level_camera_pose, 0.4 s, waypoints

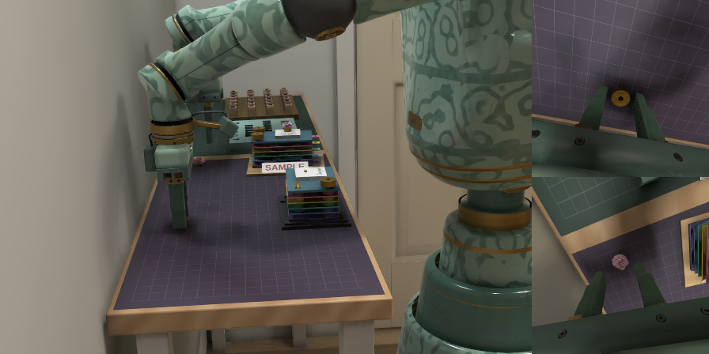R -152 347 1392, 1 100 0, 100 -1 -9, 40. L -151 388 1063, 0 100 1, 3 1 -100, 36. Base. Camera 406, -1 30 95, 100 5 0
R462587598501600500600499491040 L462597516500600501503501400036 B500500500

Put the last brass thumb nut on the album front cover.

L462597516500600501502501400020
